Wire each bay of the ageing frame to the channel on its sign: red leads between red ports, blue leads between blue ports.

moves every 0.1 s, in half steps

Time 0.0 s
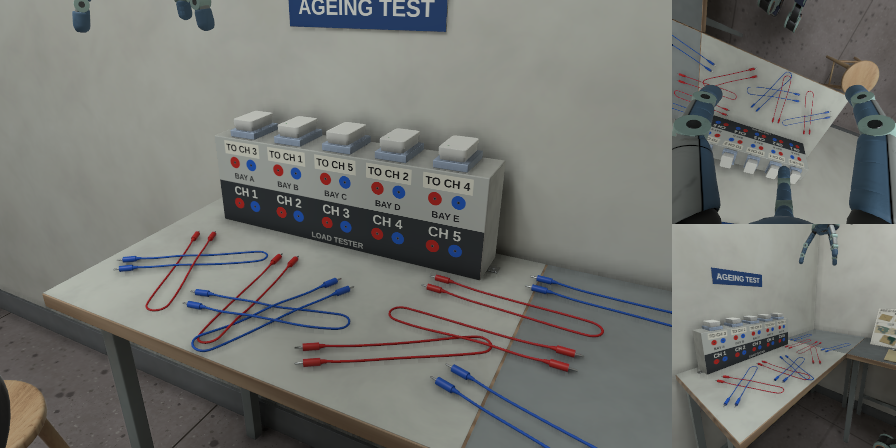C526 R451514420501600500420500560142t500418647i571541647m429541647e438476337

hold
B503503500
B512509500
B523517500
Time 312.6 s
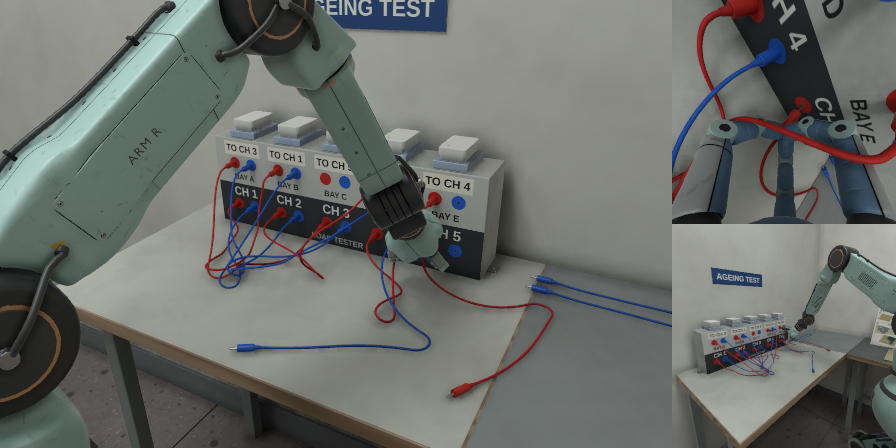C526 R539623472530572562594465495000t500491633i505503631m493506634e480509397

R509508505
R508506506
R506502508
R505498507
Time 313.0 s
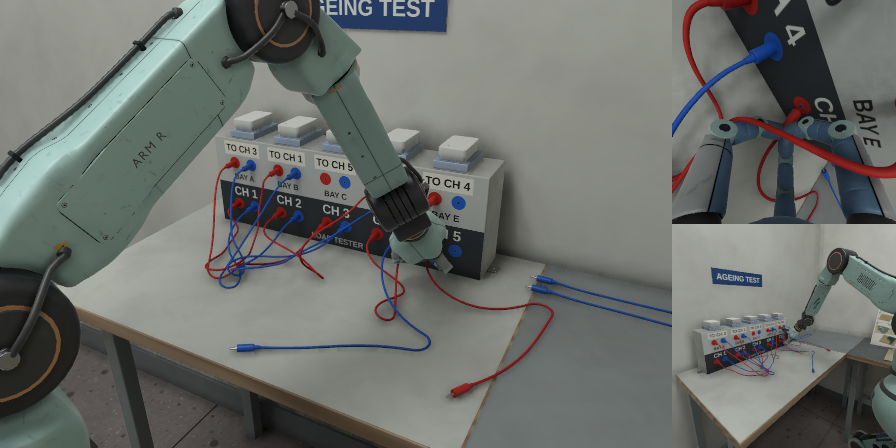C526 R541625473530572562594465495000t500491633i505503631m493507634e481511398

hold
Rt500511492i489494491m514489487
Rt500513491i488493490m515489486
Ri487492489m516488485
hold
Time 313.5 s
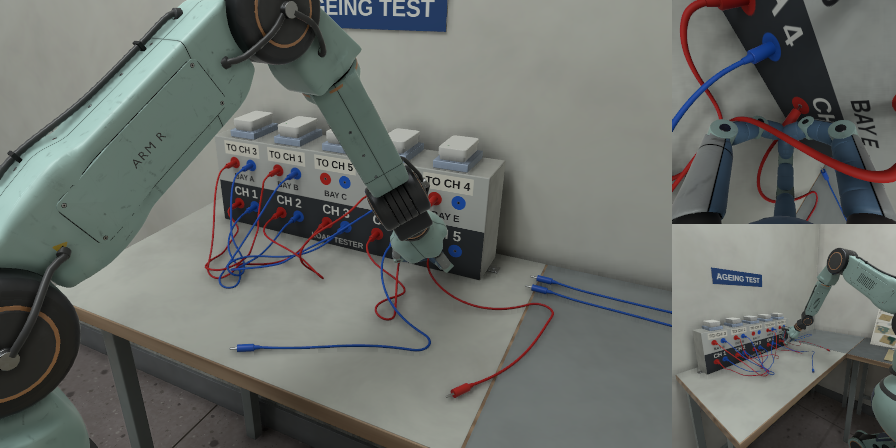C526 R541624473530572562594465495000t500491633i505503631m493507634e481511398

R499500504504500498500t500515489i485491486m518487482
R496502507515502494500t500516487i483490484m520486479
R498502509525504489500t500517487
R500500510528504485500
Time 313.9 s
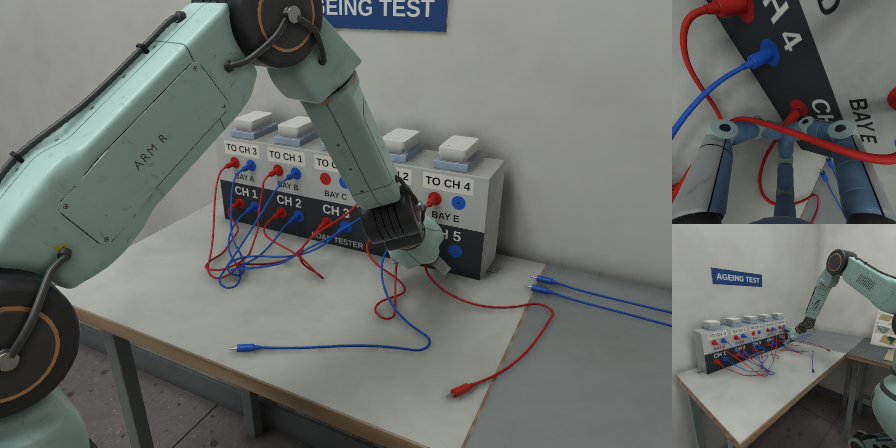C526 R540624474534565568592463490000t500492633i505503631m493506634e482512399

R501498511531504481500
R502498510531506481500
R503500513530506483500
R501500514531504481500
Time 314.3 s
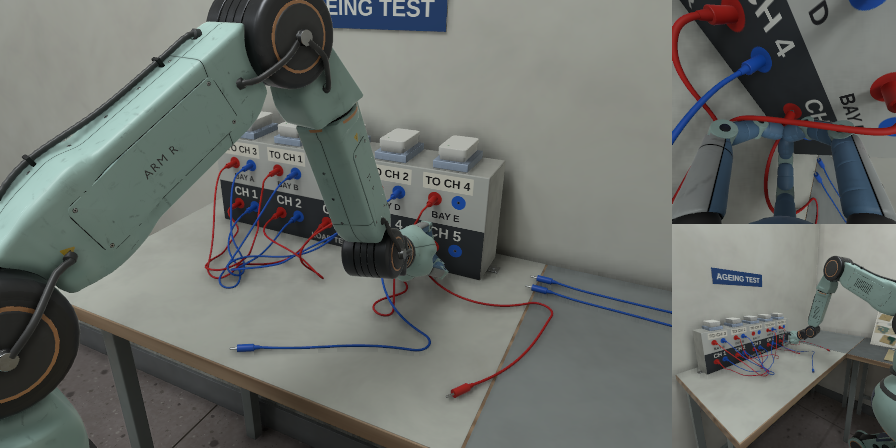C526 R540624475543544578587455478000t500492633i505503631m492507634e484518401

R503498515530504483500
R506498518519502490500
R509496520
R512496523
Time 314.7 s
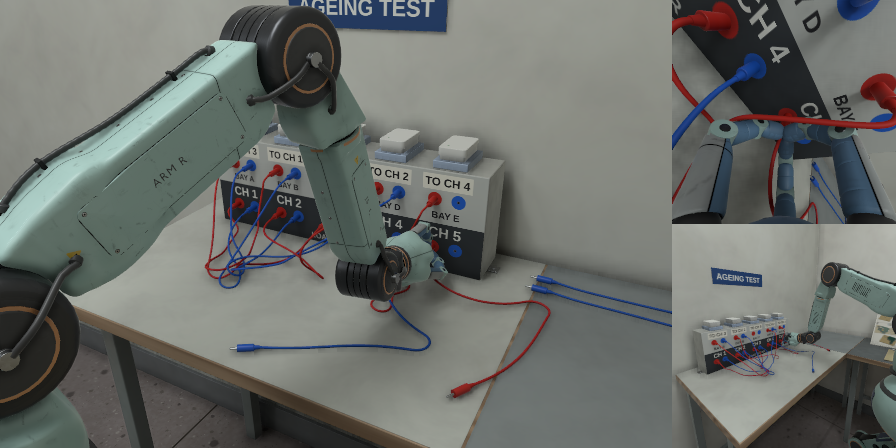C526 R540623476547531583583452471001t500492633i505503631m492507634e486523404

R512496523
R517496527
R517496530503500497500
R518496528
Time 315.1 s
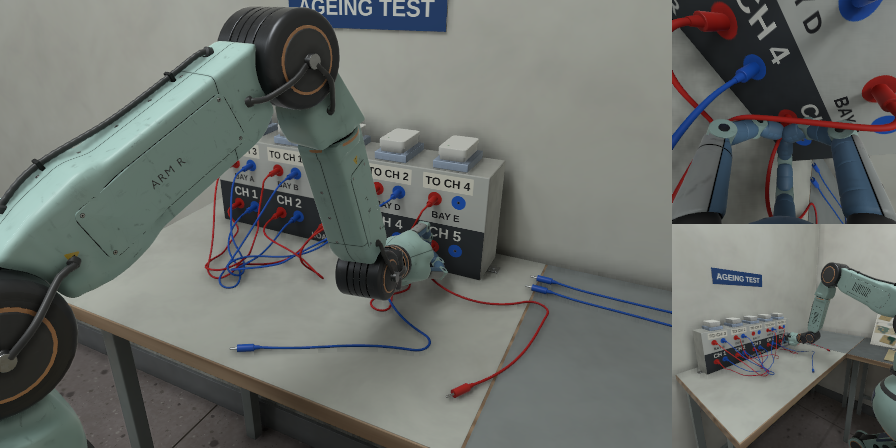C526 R540624477547531583583452470001t500491633i505503630m491506633e486524404

hold
R517496527
hold
R515496526
R513496519
R507496511
R503496503
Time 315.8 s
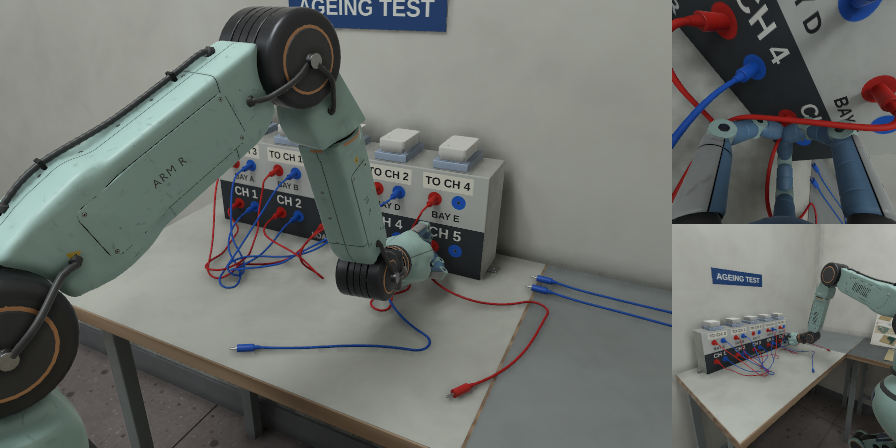C526 R540623477547530583583452470001t500491633i505503630m491506633e486524404

R498496496
R498496496
hold
R500498497t500517486i483490483m522485478
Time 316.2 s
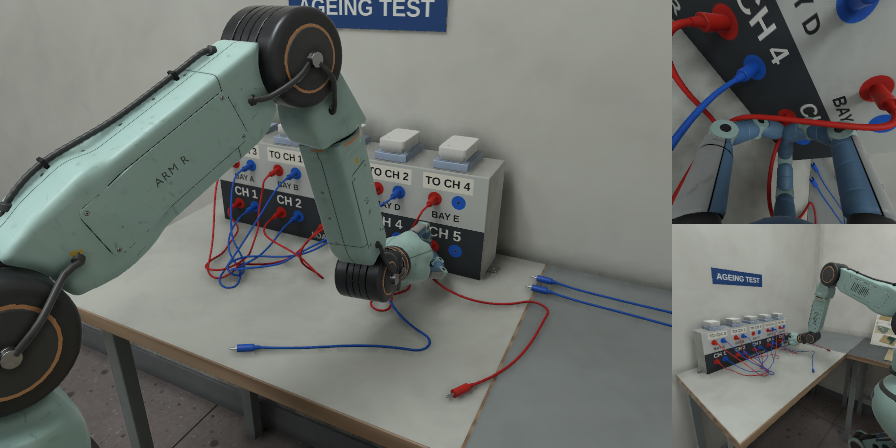C526 R540623476547530583582452470001t500492634i505503631m492507634e486523404

hold
R500498497
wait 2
Rt500515487i485491485m520487480
R500500500t500506493i495496493m510493489
Rt500494498i507503499m497500496
R497496495t500496499i507503501m497500498
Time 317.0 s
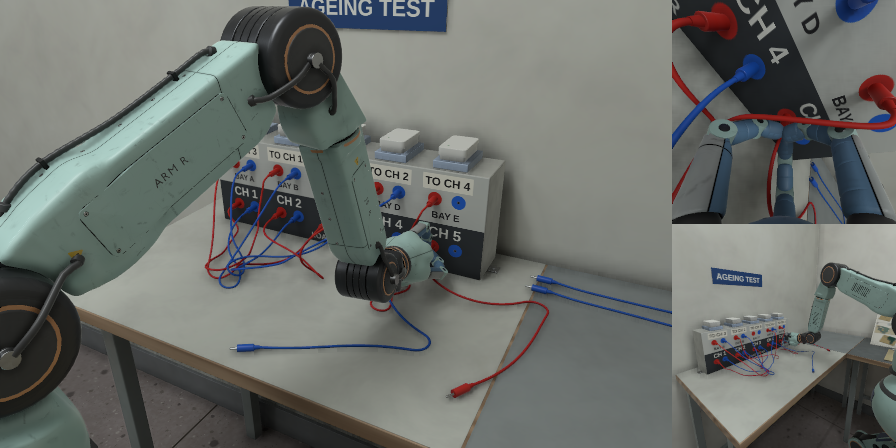C526 R540623476547529583582452470001t500490632i505503630m492506633e486524404

R483486470t500487500i513508502m489505499
R469474443t500487500
R455462419t500488500i507504501m493504501
R449456408497500497500t500493500m498501501
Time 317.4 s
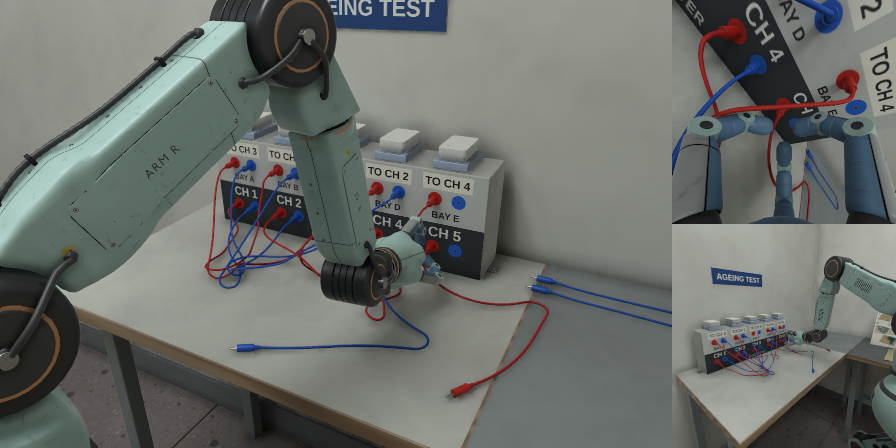C526 R534618465548529583582452470027t500476632i517510632m482511632e484516399

R456460412475496487500
R470466423450490472500t500503500
R488476433434484464500t500505500
R501484436425480462500
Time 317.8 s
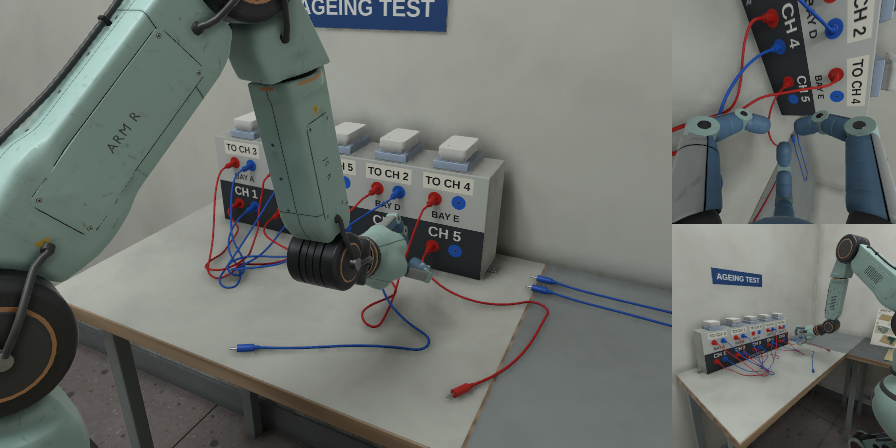C526 R527611448549546574573432494027t500476632i518510632m482511633e475499388

R510488438422476466500
R515488437419470469500
R520492438419466475500
R524496442424466482500
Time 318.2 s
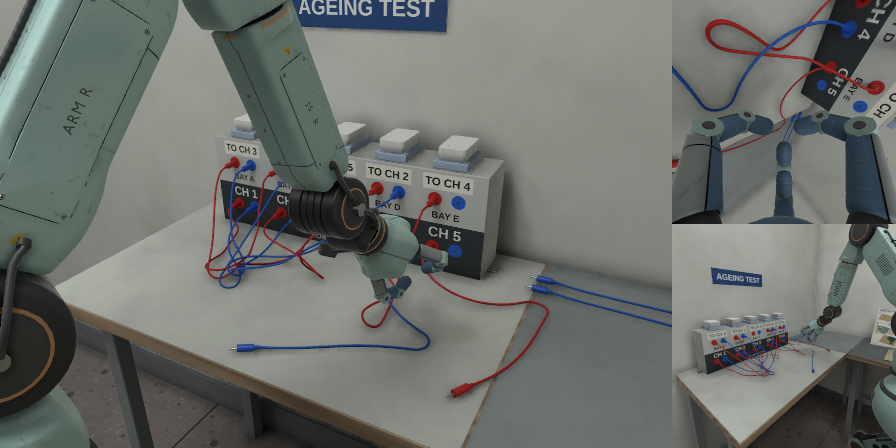C526 R530609433550571550551429549026t500478632i518510632m482511633e466488379

R519496456441470490500
R514498470460478498500
R512498479470484501500
R511500480475484502500
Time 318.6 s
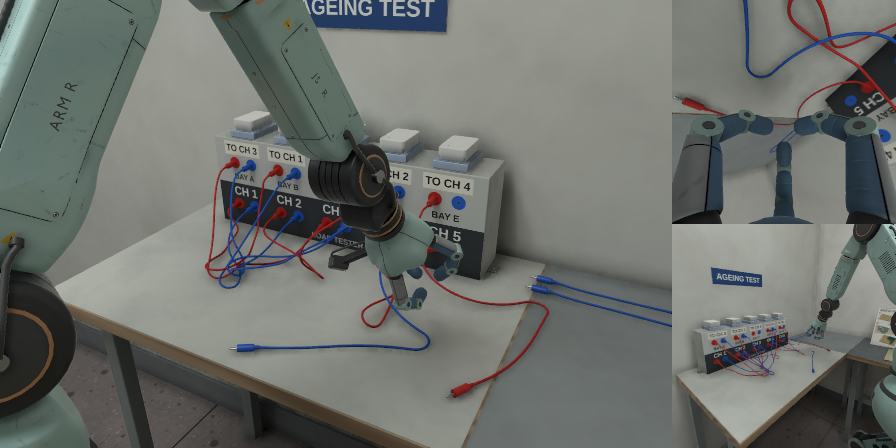C526 R533609425545583533537449578026t500478632i518510632m482511633e463486377

R511500478474484500500
R513500477474484500500
R515500476472482503500
R516500474471478507500
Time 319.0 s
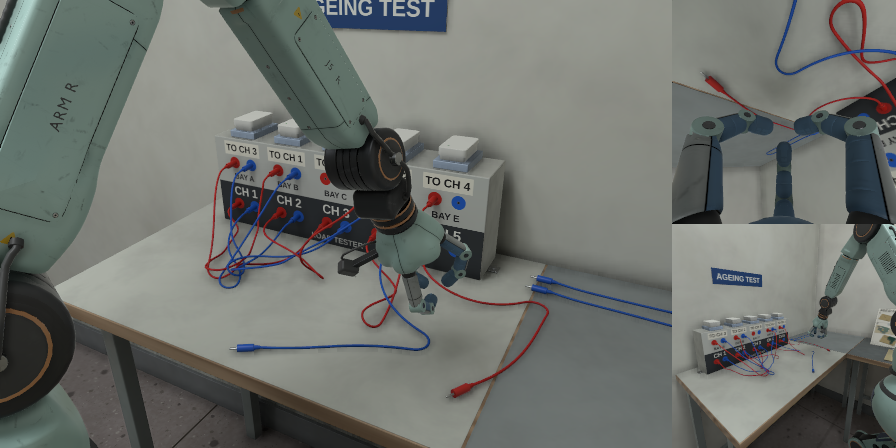C526 R535610420540589521525467591026t500478632i518510632m482511633e464486377

R514500473471476510500
R514502473468476510500
R519504464462466518500
R528508453455454530500
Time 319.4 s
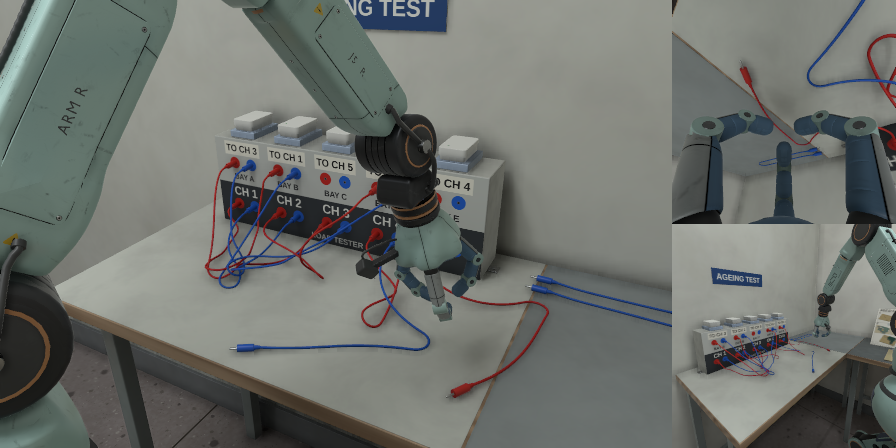C526 R538610414531595508511488599026t500478632i518510632m482511633e468488378

R532510449454446540500
R531514450460444548500
R528518453470442555500
R527520458480446559500
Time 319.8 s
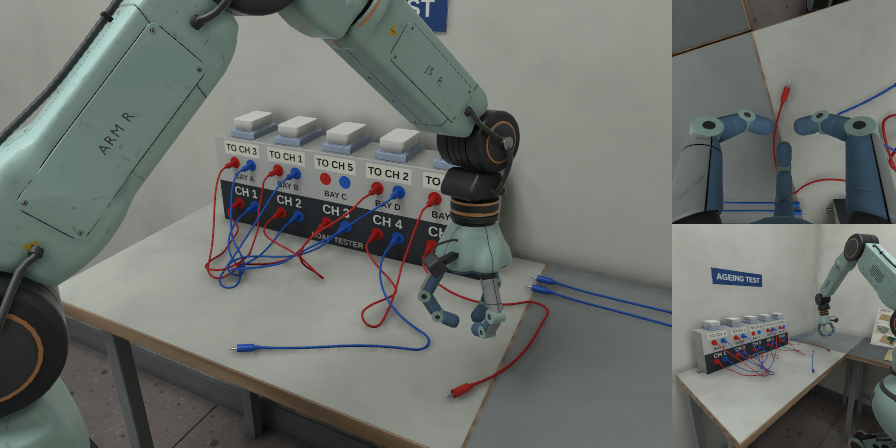C526 R544613402501599484469515594026t500478632i518510632m482511633e483500381

R523524462490448562500
R521528468499448564500
R513530477507452560500
R506534487513458557500
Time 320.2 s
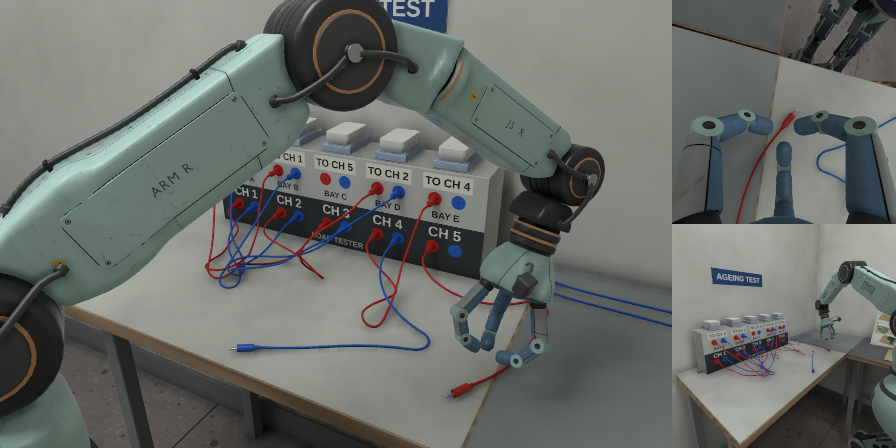C526 R548619394461588472430491571026t500478632i518510632m482511633e501522383

R498540499511468543500
R491542508508480528500
R490528510505490512500
R496510505
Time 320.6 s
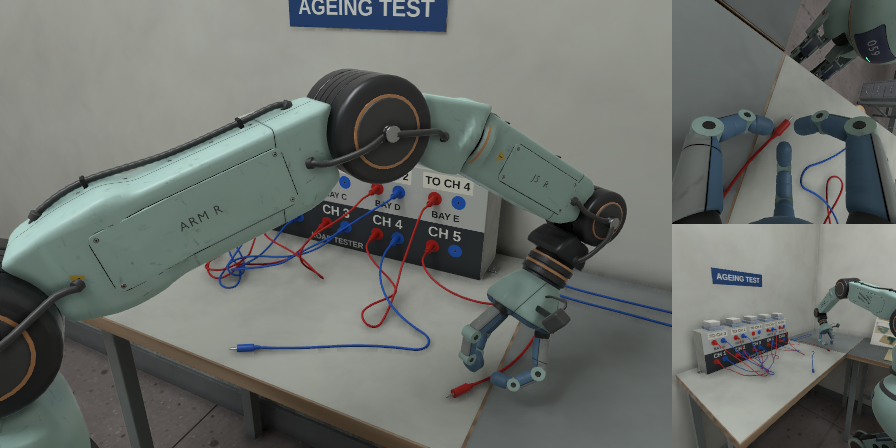C526 R546626395446579470424470557026t500478632i518510632m482511633e508537384

R500502500500500500500
R500500500
hold
hold
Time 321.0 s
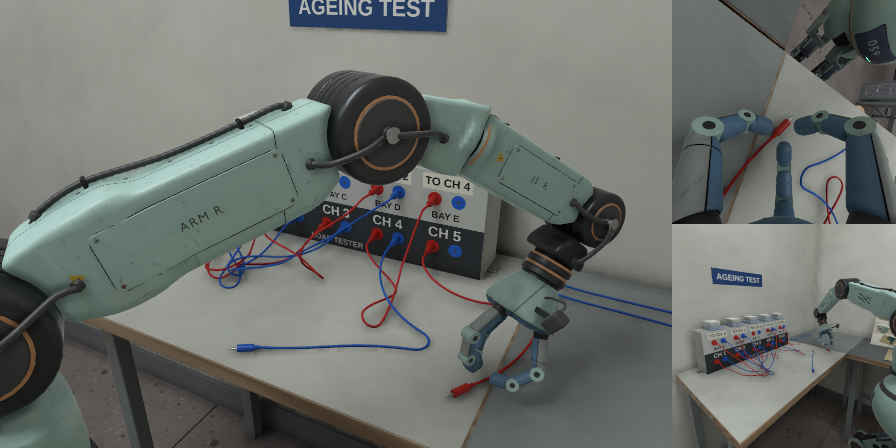C526 R546626395446579470423470557026t500478632i518510632m482511633e508537384

hold
R495514506i499500500m501499500
R489528514500498500500t500503499i495498498m505497498
R486532517t500503500i498499500m502499500
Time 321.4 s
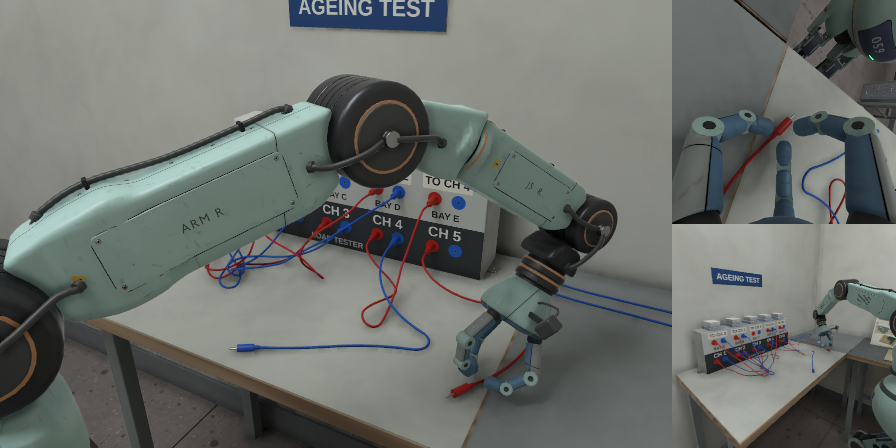C526 R545629396447579470423470556024t500479632i517510632m483510632e507539385

R487532515t500504498i495497497m505497497
R492532509502500501500t500501501i501500501m499500501
R497528503t500502499i496497498m505497498
R500516500t500499502i502501502m498501502
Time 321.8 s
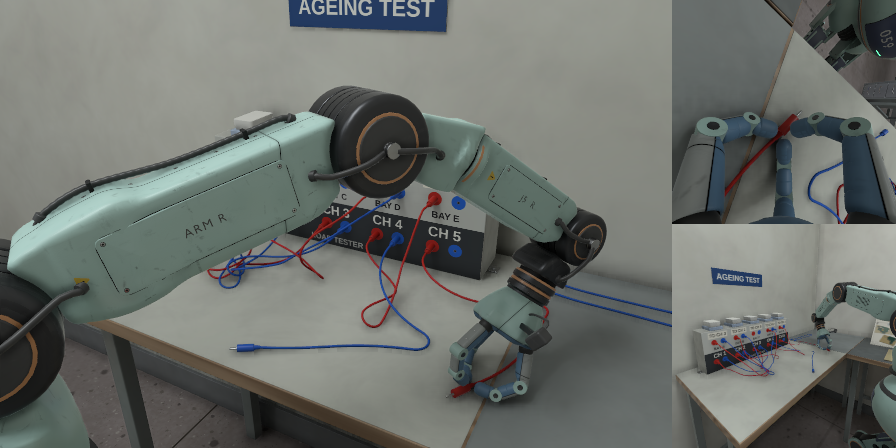C526 R543635398447579470423470556015t500484630i514508631m487508631e508542387

R499514502
R499514502m496502502
Rt500503503i497498501m502498502
Rt500503502
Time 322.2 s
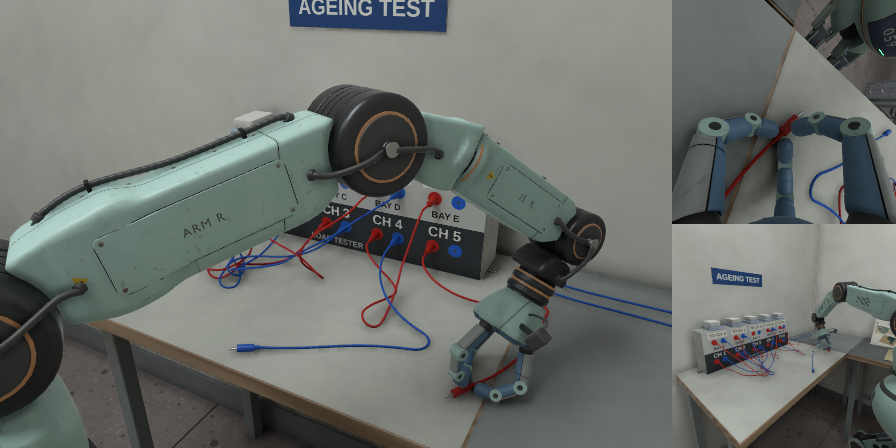C526 R544635398448580470423471556014t500485632i514508633m488509632e508542387

Rt500504501i496498500m502497501
Rt500505501i495498500m504496500
Rt500504501i495498500m504496500
R494512501t500504501i499500500m503496500
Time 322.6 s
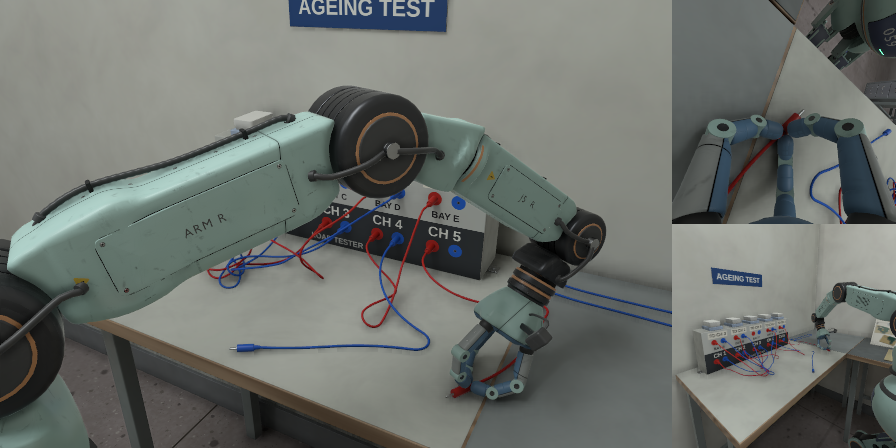C526 R544635398447580470423470556007t500490633i512507633m491507633e508542387

Rt500501499i496498498m502497498
Rt500503498i494497496m504496496
Rt500504498i494496497m505495496
Rt500504498
